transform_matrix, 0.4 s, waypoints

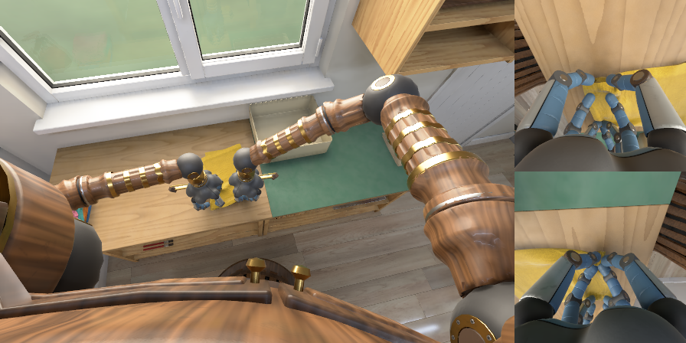R 462 115 867, -1 3 -100, -89 45 2, 2, tips 0 -12 179, 8 7 177, -5 10 178, -19 -1 173. L 419 255 874, 2 -7 -100, 47 88 -5, 38, tips 0 29 179, 29 0 179, 0 -29 179, -29 0 179. Base. Camera 101 13 1778, 46 7 -88, 15 -99 0
right matrix: -0.453 -0.892 -0.011 0.462 -0.891 0.452 0.032 0.115 -0.024 0.025 -0.999 0.867; gripper: 0.002; thumb: 0.000 -0.012 0.179; index: 0.008 0.007 0.177; middle: -0.005 0.010 0.178; ring: -0.019 -0.001 0.173
left matrix: -0.884 0.466 0.019 0.419 0.464 0.883 -0.066 0.255 -0.047 -0.049 -0.998 0.874; gripper: 0.038; thumb: 0.000 0.029 0.179; index: 0.029 0.000 0.179; middle: 0.000 -0.029 0.179; ring: -0.029 0.000 0.179
base: 0.000 0.000 0.000

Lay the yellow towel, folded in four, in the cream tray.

right matrix: -0.454 -0.891 -0.011 0.462 -0.891 0.453 0.031 0.116 -0.023 0.024 -0.999 0.867; gripper: 0.000; thumb: 0.000 0.016 0.161; index: -0.023 0.000 0.152; middle: 0.000 -0.024 0.151; ring: 0.002 0.000 0.160
left matrix: -0.890 0.453 0.047 0.412 0.443 0.886 -0.137 0.250 -0.103 -0.101 -0.989 0.889; middle: 0.000 -0.030 0.179
